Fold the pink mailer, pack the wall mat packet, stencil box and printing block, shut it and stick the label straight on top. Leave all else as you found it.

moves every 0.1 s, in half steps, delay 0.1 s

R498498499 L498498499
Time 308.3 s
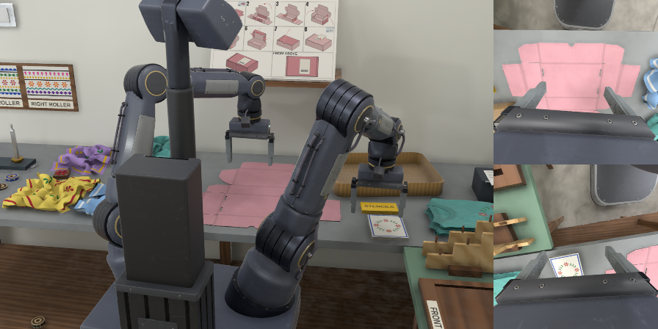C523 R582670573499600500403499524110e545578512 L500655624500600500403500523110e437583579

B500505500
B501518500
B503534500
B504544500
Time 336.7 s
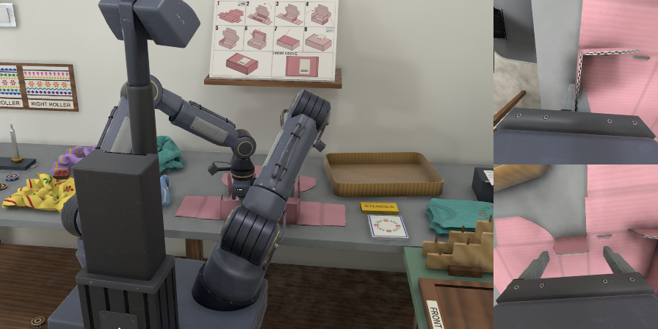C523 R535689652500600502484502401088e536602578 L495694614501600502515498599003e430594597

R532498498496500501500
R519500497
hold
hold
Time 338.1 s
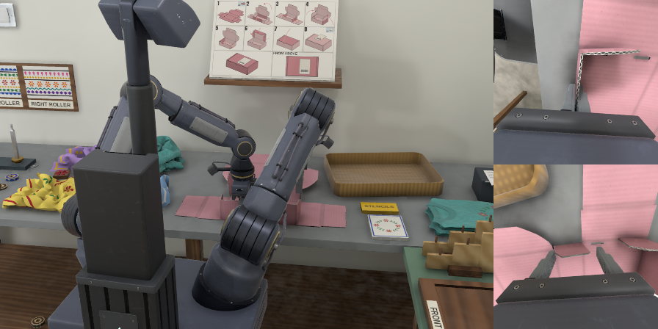C523 R539683646500600502485502401077e537597572 L495694614501600501516498599003e429594598

R492488459
R493492457
R493496455
R494500453
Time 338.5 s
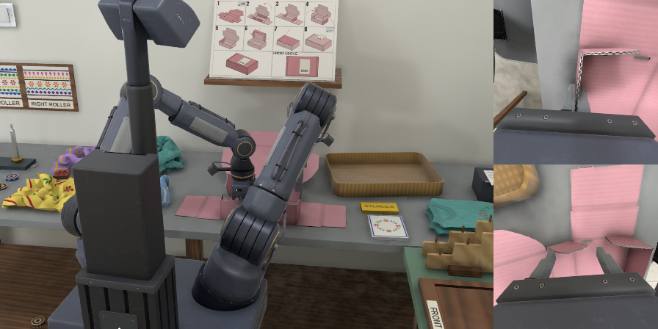C523 R538680640501600502485502401077e537593565 L495694614501600501516499599003e429594598

R495506455
R495510457
R495514457
R496518462
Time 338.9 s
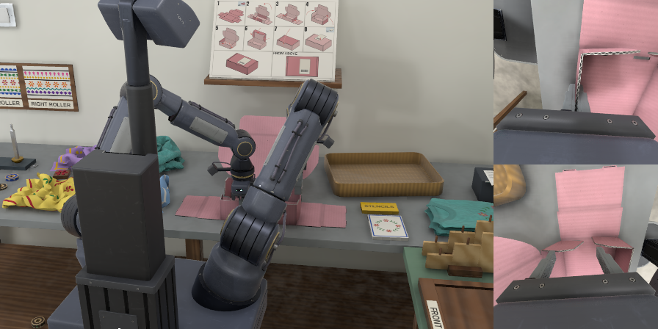C523 R537680632501600502485502401076e537589558 L495694614501600502516498599003e430594598

R498522475
R499526487
R497526495
R496524499496500501489
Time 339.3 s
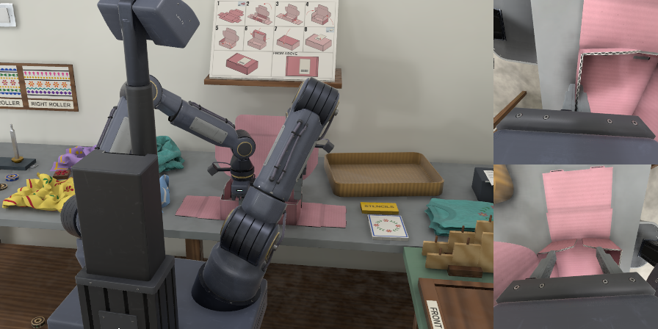C523 R536681628501600503484503401075e537588556 L495694614501600502516498599003e430594598

L494538500495498503500
hold
hold
R498522499493498504500
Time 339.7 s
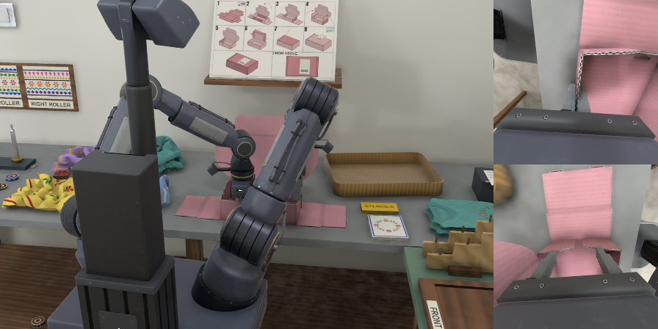C523 R536681627501600502484502401068e537589557 L495694614501600501516499599003e429595598

hold
R499518504
hold
hold
L494532498498500501519
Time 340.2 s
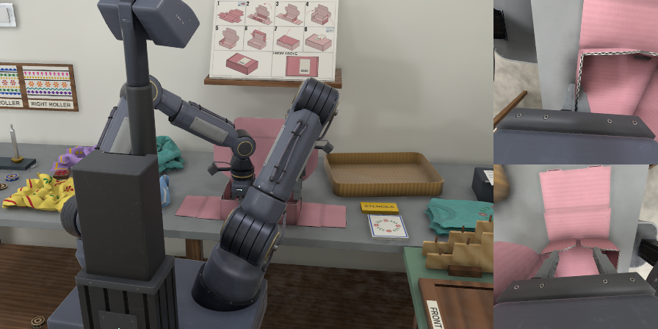C523 R536681627501600501484501401064e537589557 L495694614501600501516499599003e430594598

L494526498
L496520499
L500496500500502500500
L502438501
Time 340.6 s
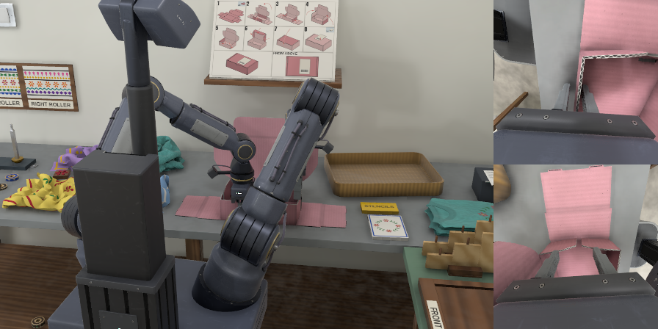C523 R536681628501600502484502401064e537589556 L494696614500600500517500599022e430595598

L497396503500498500534
L477388515500482500500
L454410527500464500500
L431442542500448500500
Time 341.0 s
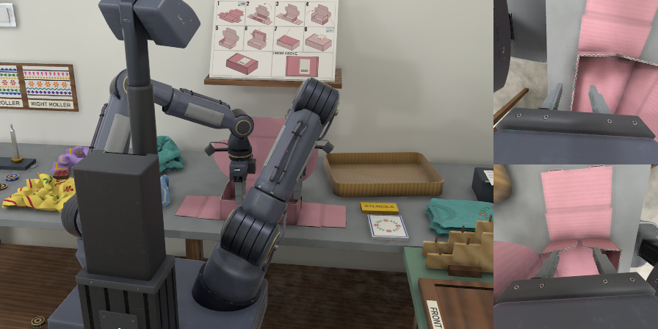C523 R536681628501600502484502401064e537588557 L490675616500600500505500600056e420588593

L417472548500438500500
L417494548498434499500
L424504546498432499500
L430510544498430499500
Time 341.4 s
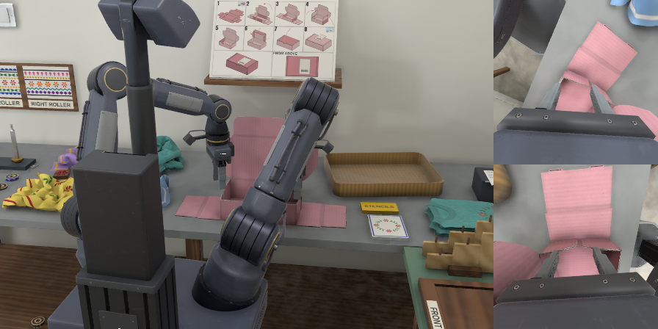C523 R536681628501600502484502401064e537588557 L473671627501600500458501591056e410584590

L436516537498432499500
L443520535497434497500
L448522532497434497500
L451524530497434497500
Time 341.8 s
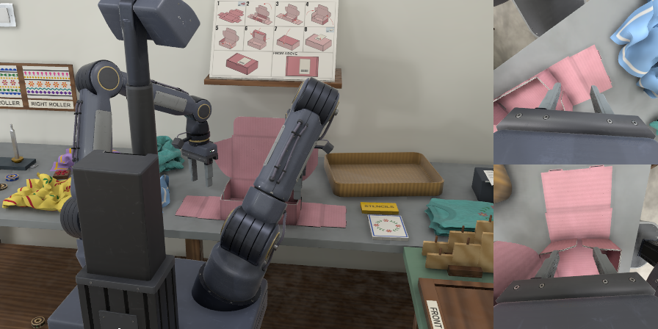C523 R536681628501600502484502401064e537588557 L460675634503600498420504559056e405583590

L453526529497434497500
L455526527497434497500
L458526526499438498500
L475516516499460498500
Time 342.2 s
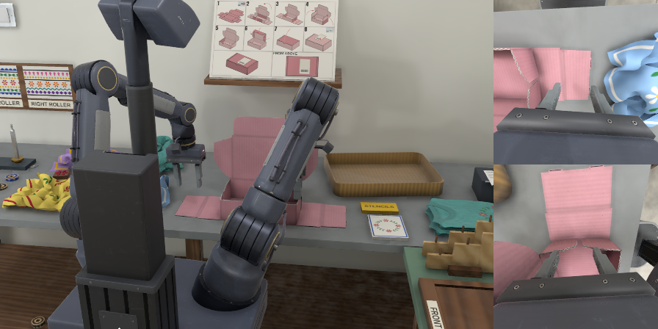C523 R536681628501600502484502401064e537588557 L451681640506600498401506515056e403583590

L492506506
hold
hold
L501524498
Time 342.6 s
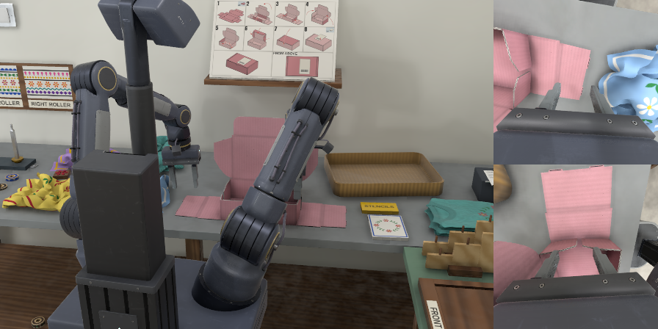C523 R536681628501600502484502401064e537588557 L450682641507600498401507508056e403583590

L501550498
L500562500
L502560501
L502546499
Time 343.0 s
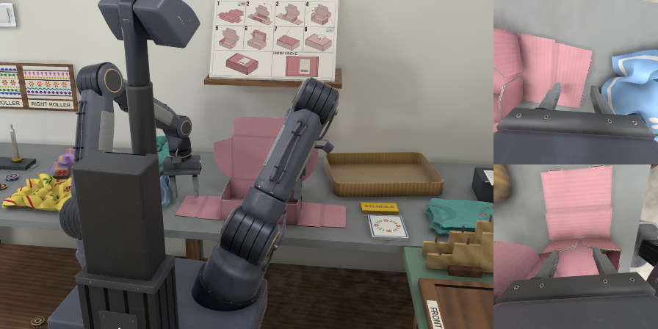C523 R536681628501600502484502401064e537588557 L450693641507600498401507509056e406586595

L502530499
L513516497
L524504496
L522498495494500500500
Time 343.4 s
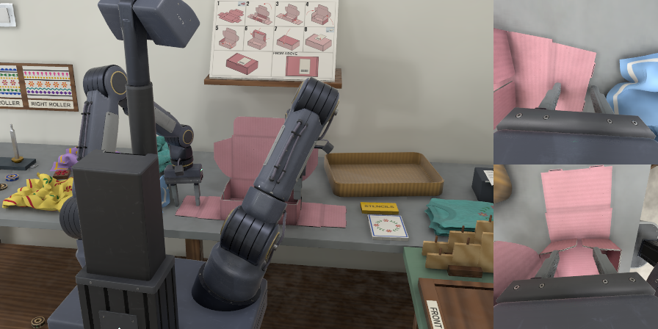C523 R536681628501600502484502401064e537588557 L452697640506600498401506508057e409588597

L511496499487500501500
L509492498485502500500
L509492498485504500500
L507492496490518497500
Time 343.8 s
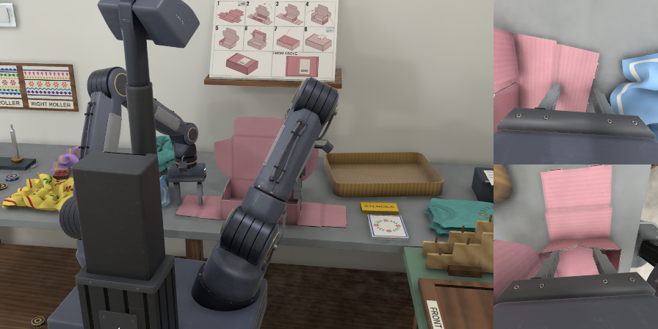C523 R536681628501600502484502401064e537588557 L452696640504599489401505509057e410590600

L508494492498530493500
L508484492502524492500
L512474495504510491500
L518464496508500486500
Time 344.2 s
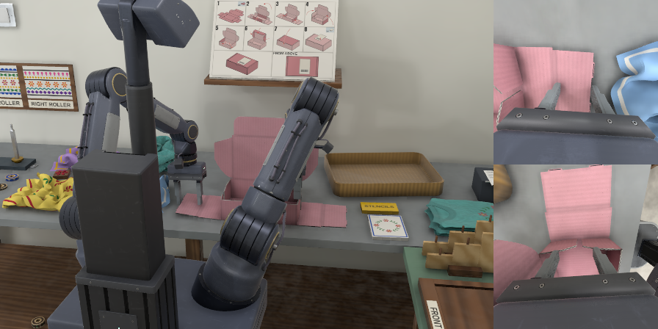C523 R536681628501600502484502401064e537588557 L453694639505599488403508523057e407589599

L521462497510496480483
L528460497511494474500
L530470496512494470465
L533494494515490469500
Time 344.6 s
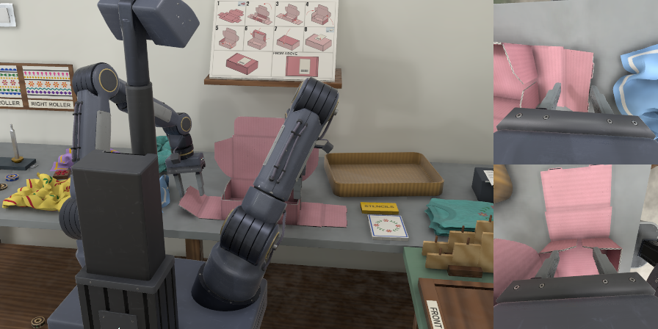C523 R536681628501600501484502401064e537589557 L456686639521598497404521520039e400585594

L526518495515488469461
L515518498508492479500
hold
hold
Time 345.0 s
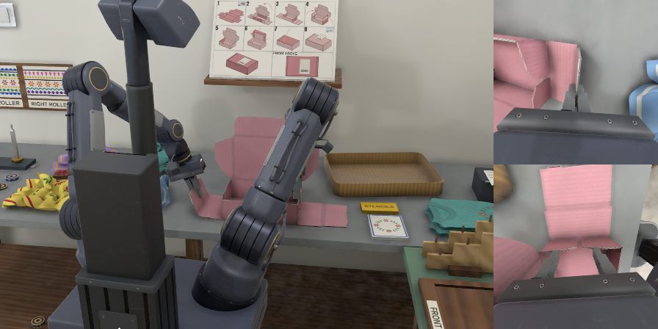C523 R536681628501600501485502401064e537589557 L460689639536593504408535516002e396585593

L500496500501500504500
L507484498504500524500
L516468496509502546500
L529454493512502557500
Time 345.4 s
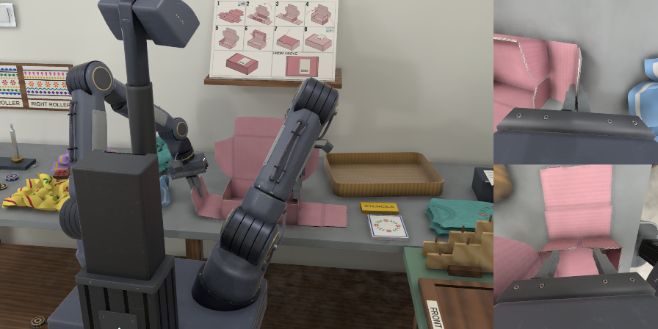C523 R536681628501600501485502401064e537589557 L462686638519598507403518516002e404583590

L537452491512502557500
L548454490511502553500
L558456491510502548500
L565464488507502535500
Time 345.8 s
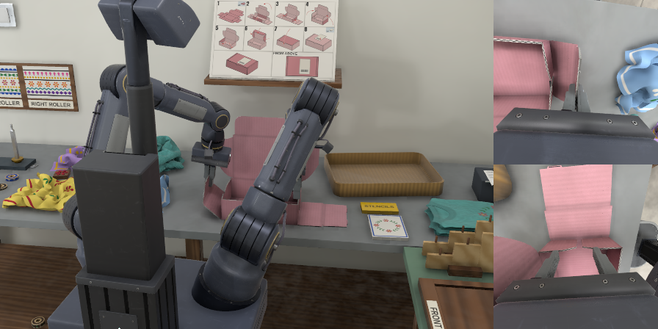C523 R536681628500600502485502401064e537589557 L473675636477596514405475516002e427586586

L568472487505502526514
L546486490505502514500
hold
hold
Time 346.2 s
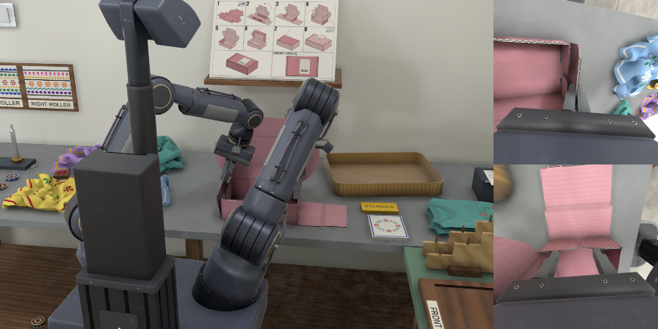C523 R536681628500600502485502401064e537589557 L480672635468593515407466516005e438591585

L501498498
hold
L496494501501500496500
L470472504498500477500
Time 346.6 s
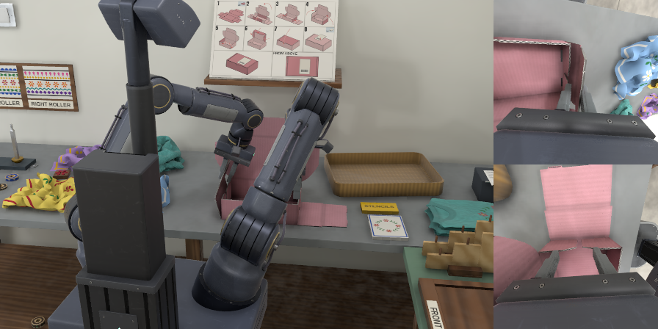C523 R536681628500600502485502401063e537589557 L480671635471594516407468516016e437590584

L437450510495500457500
L412450514495502455500
L403468516495502464500
L400498517495502478500
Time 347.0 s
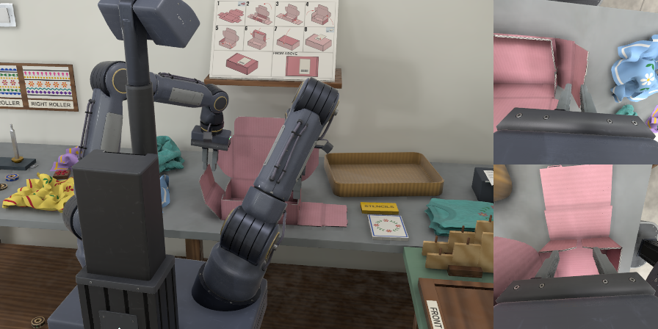C523 R535681628500600501485502401064e537589557 L464663638497599513402495517016e410580581

L407526517497504489500
L435562512498508491500
L469580506499510489506
L519550499497508481500
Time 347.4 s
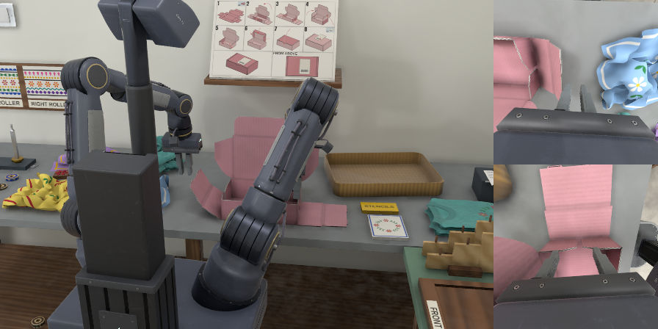C523 R535681628500600501485501401064e537589557 L450676641509599511403506523016e400580582

L558504491497502472526
L572478486499492479500
L569474483503486490535
L560482485503490495500
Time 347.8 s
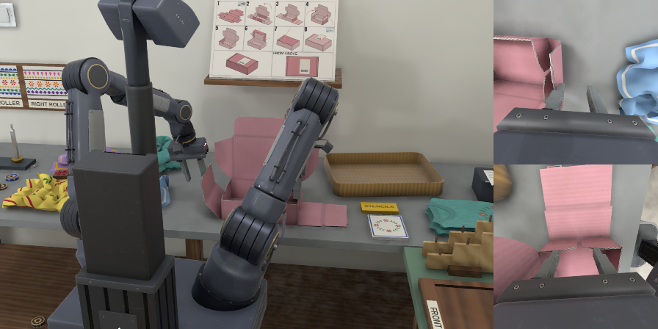C523 R535681628501600501485501401064e537589557 L462673638520597511403518519056e401580583

L551496489500496492528
L543510493496498484500
L541520492494500476511
L539526492495500472500
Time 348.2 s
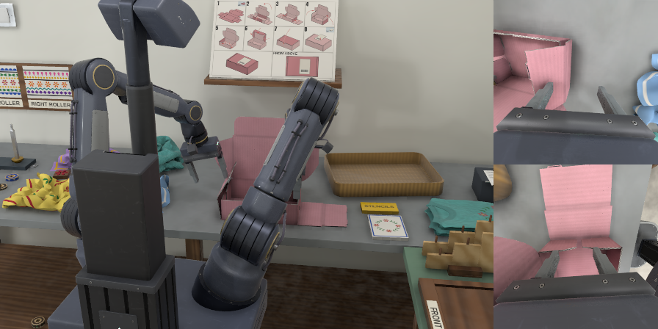C523 R535681628500600501485501401064e537589557 L473675636533594510406531516089e403581585

L542530490497500472484
L539528492497500481500
L539518492497500487468
L537510493498500491500
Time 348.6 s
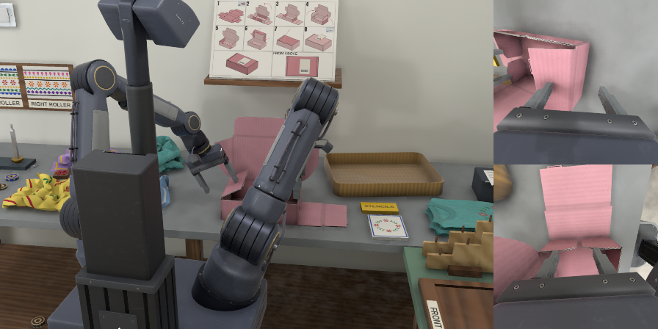C523 R535681628501600501485501401064e537589557 L482679635546589508412544515077e403583590

L531506494501502498500
L520512495503502521500
L507520496507500543494
L502526499509500552500
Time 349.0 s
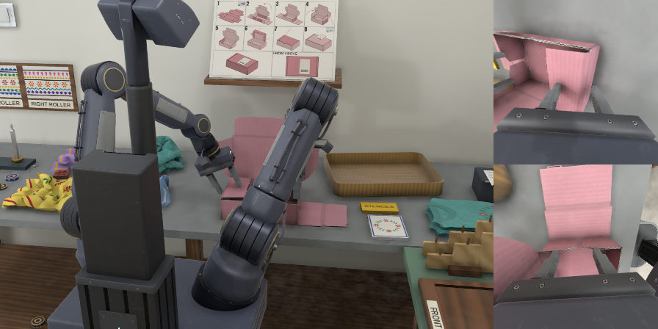C523 R535681628501600501485501401064e537589557 L485681634534594510407532516051e413584589

L496532501509500550494
L491538502508500539500
L489544501507498529493
L489544501504498518500
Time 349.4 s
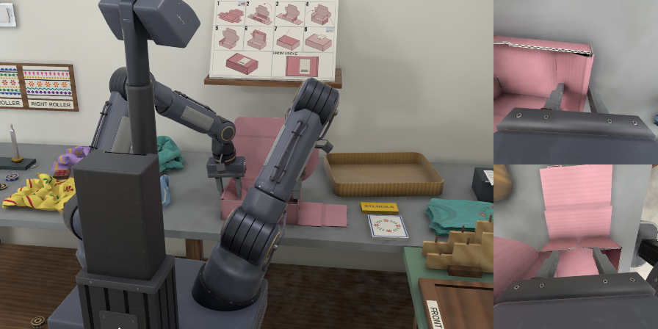C523 R535681628500600501485501401064e537589557 L485689634506599515402503517038e430587586

L491534502
L491520502
L496506501499500502462
L492500500
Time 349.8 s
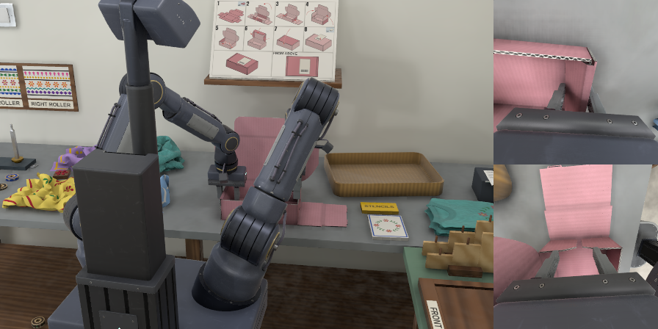C523 R536681628500600501485501401064e537589557 L484694634503599515401500517028e433589587

L487496503
L487498503502502501500
L489496501
hold
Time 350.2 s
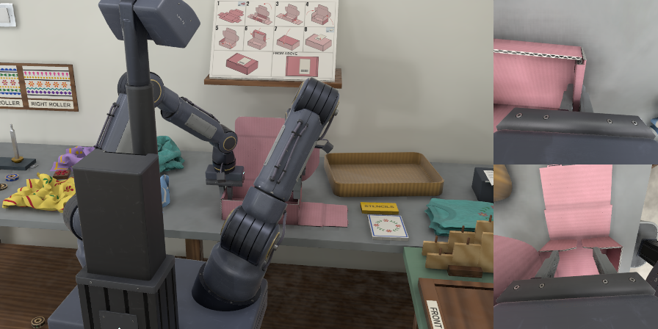C523 R536681628500600501485501401064e537589557 L482694635503599515401500517009e431588587

L489498501
L489504501
L489512501
L489520501
L489528501
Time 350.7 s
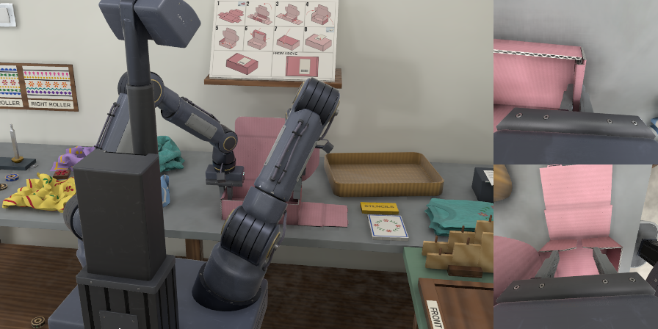C523 R536681628500600501485501401064e537589557 L482694635503599515401500517009e431588587

L489536501
L489544501
L489544501
hold
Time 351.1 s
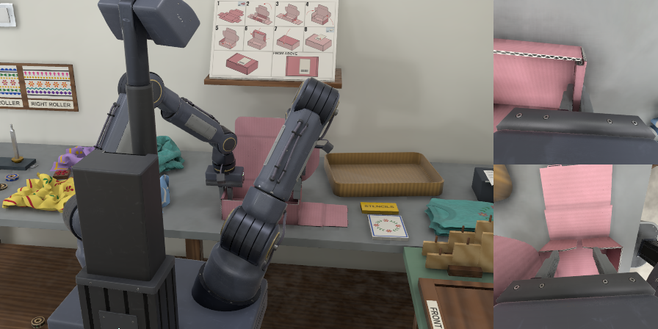C523 R536681628500600501485502401064e537589558 L482694635503599516401501517009e432588587

hold
hold
hold
R500504492498502501513 L487536501
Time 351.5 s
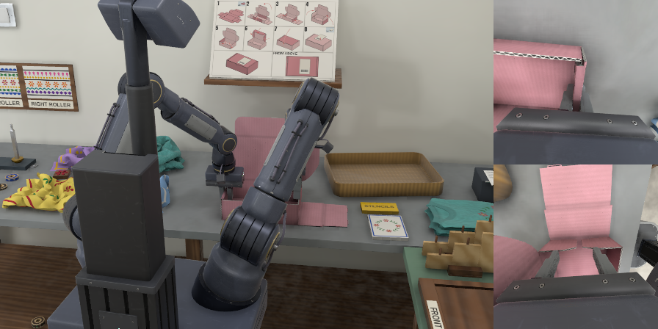C523 R536681628500600501485501401063e537589557 L482694635503599516401501517009e432588587

R501490488 L487530501
R502476486 L487524501
R503464490498508499492 L490518499
R521468491500532500500 L490512499
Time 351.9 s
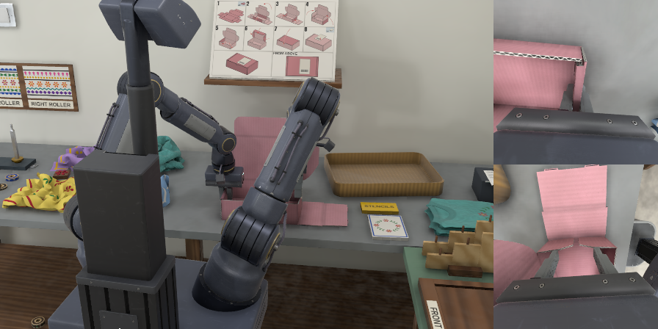C523 R536677626500600500482500402076e536587554 L482694635504599516401501517009e431588587

R540478490500560500500 L490508499
R551488489499572502500 L490506499
R549496488499574502500
R547502488498574501500
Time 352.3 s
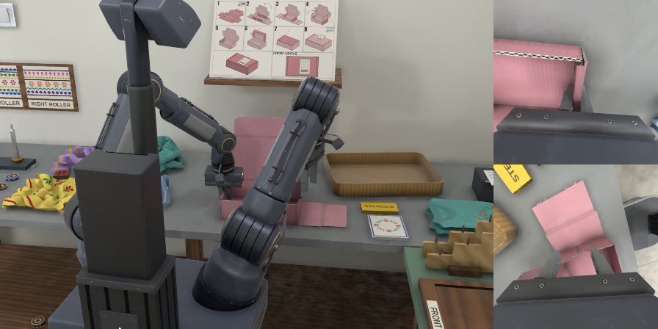C523 R546674624499600500439499421056e536586552 L481694635504599516402501518009e431588587

R546506490498576501500
R546512491497576503500
R546514491499576504500
R546516491499576504500
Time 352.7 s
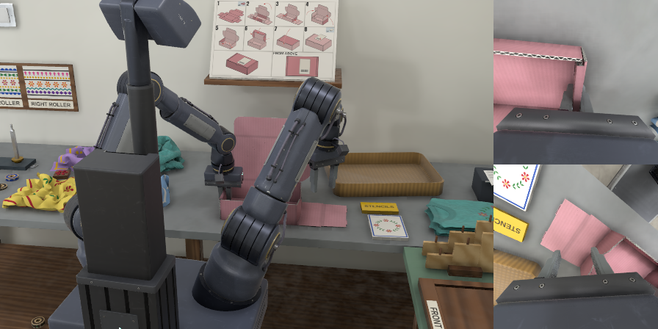C523 R556677622496600499406496466056e537587553 L481694635503599516402501518009e431588587

R543518493499574502500
R541522492499574504500
R537520493499568504500
R524512496499542502500
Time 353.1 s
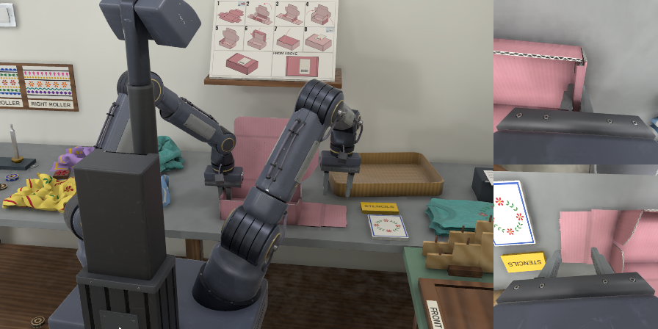C523 R566681621493600501402493519056e539589556 L481694635503599516402500518009e431588587

hold
R499498498500502500500
hold
R498504499
R498524499
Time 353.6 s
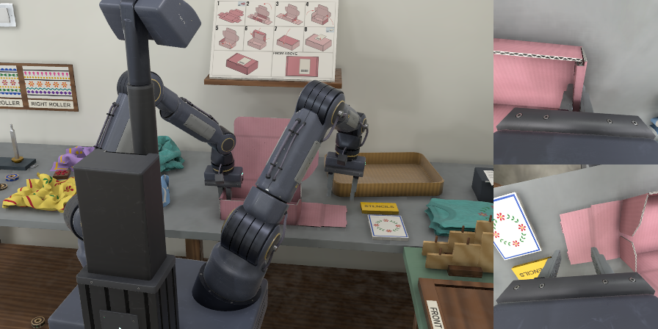C523 R567681620493600501404493526056e539590556 L481694635503599516402500518009e431588587

R499548498
R501558496501502498500
R501556498
R499544498
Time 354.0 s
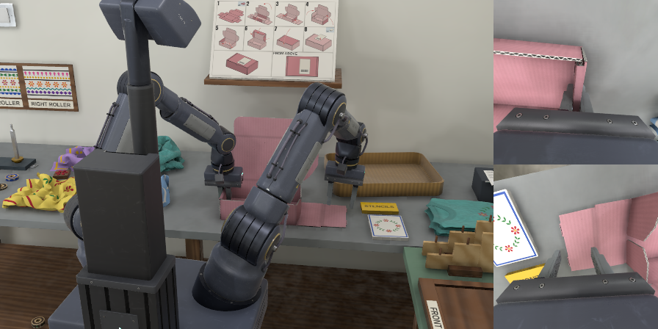C523 R567693620493600501404493526056e541593560 L481694635503599516401500517009e431588587

R494530498
R485514502500500500500
R474504504
R478498505493500502500
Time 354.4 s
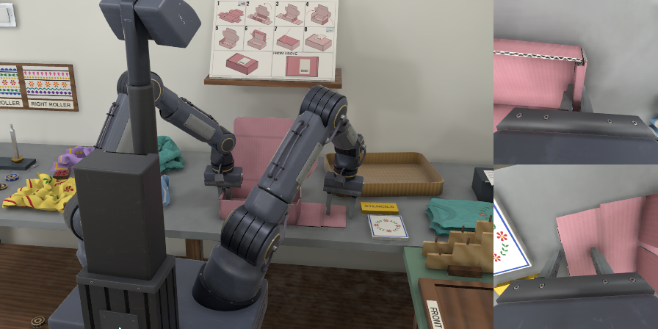C523 R566697620493600501404493527057e541594562 L481694635503599516401500517009e431588587

R487494501487500503500
R491492502484498504500
R492490500484496504500
R492492498493482504500
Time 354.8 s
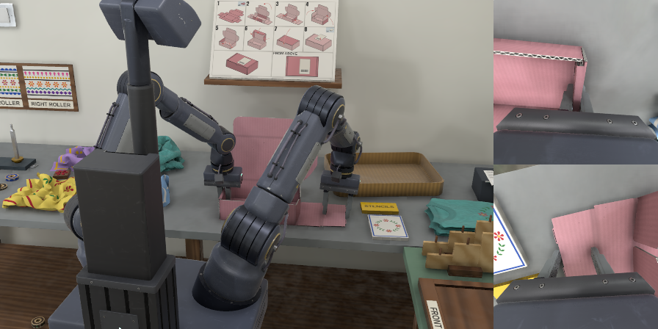C523 R564696621492599492404494526057e541596566 L480694635503599516401500517009e431588587

R491494494500470506500
R491486494505476505500
R490474497507490506500
R485464502510500509500
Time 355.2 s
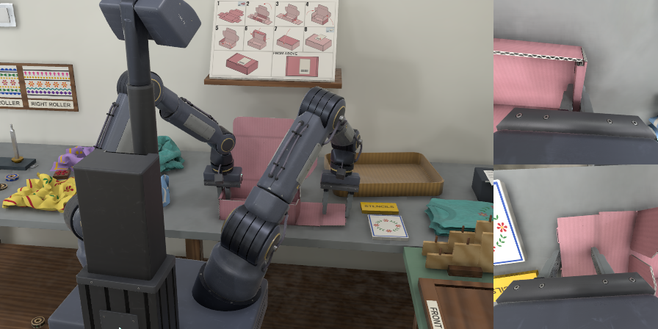C523 R564694620491599490401492512057e542595563 L480694635503599516401500517009e431588587

R480460505515504514483
R474460505518506519500
R470470504521508522465
R467494506524510525500
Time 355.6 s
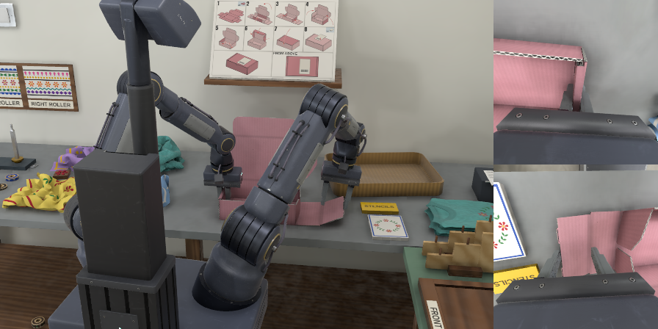C523 R561687620482598502403482514045e542592556 L480694635503599517401500517009e431588587

R471518507524512527463
R484518504514510516500
R494506500
hold
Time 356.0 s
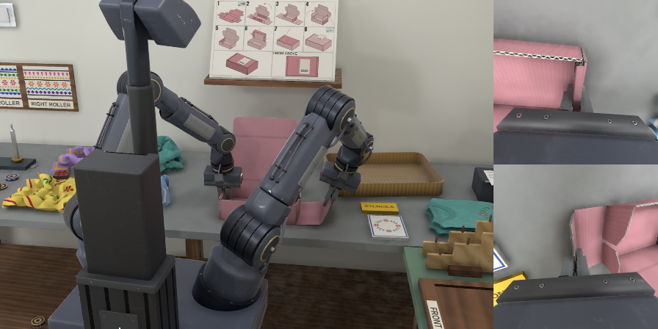C523 R557689621469594516407466517002e545592553 L481694635503599516401500517009e431588587

R496496499501500496500 L499506498
R489482501498500477500
R481464503493500455500
R468452504490500444500
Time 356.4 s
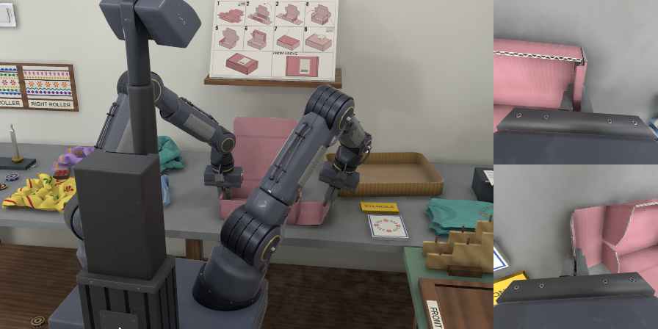C523 R556687622479597514404477518002e539588552 L481694635503599516401500517009e431588587

R459450506491500442500
R448450509492500446500
R439454511492500452500
R432462513495500464500
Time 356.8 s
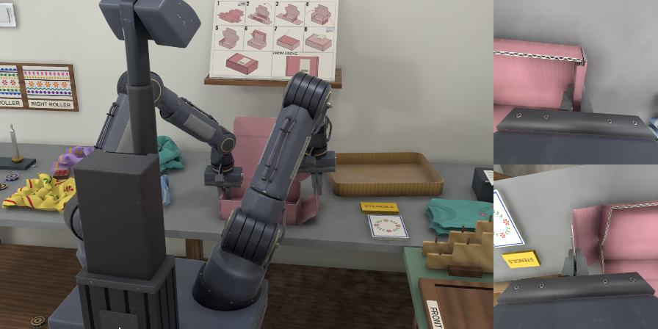C523 R546676623523597506404522518002e527582551 L481694635503599516401500517009e431588587

R430470513497500472514
R454484509498500485500
hold
hold
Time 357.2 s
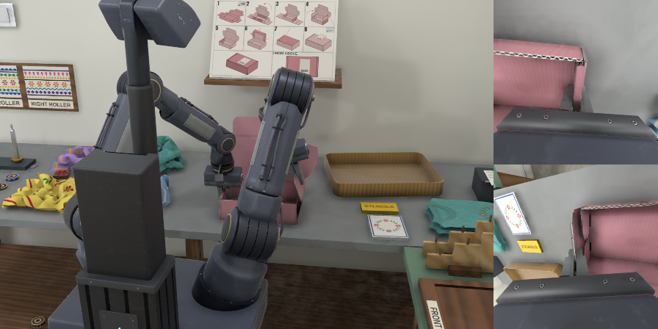C523 R537672625536593504408535517003e521581554 L481694635503599516401501517009e431588587

hold
hold
R503494497501500504500
R529472493506500522500
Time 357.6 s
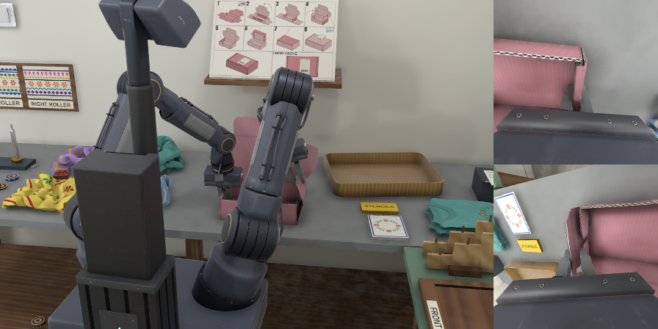C523 R537672625535593504408534517016e522581553 L481694635503599517401500517009e431588587

R559450487510500542500
R586448481511500544500
R594466481509498536500
R596498480505498522500
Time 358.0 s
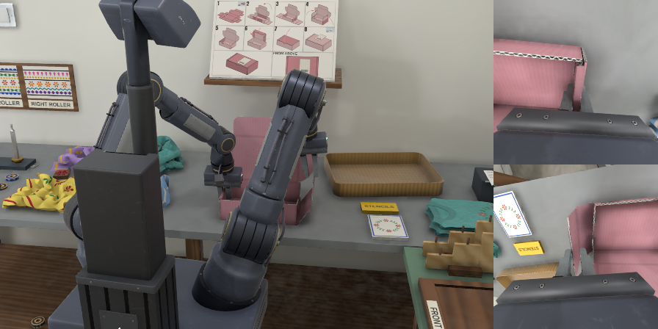C523 R550664623510599510402508518016e530581544 L481694635503599517401500517009e431588587

R596526482503496513500
R568562487502490509500
R533580494502488509506
R479552503503492519500
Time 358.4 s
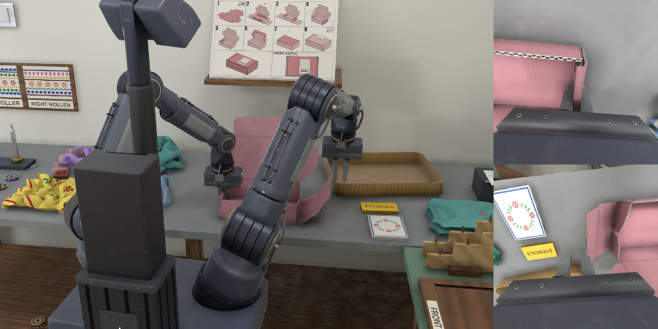C523 R568674620497599513401496513016e536585548 L481694635503599517401500517009e431588587

R439506511507498529526
R424476513507508519500
R430472508507514506528
R438482508503510503500
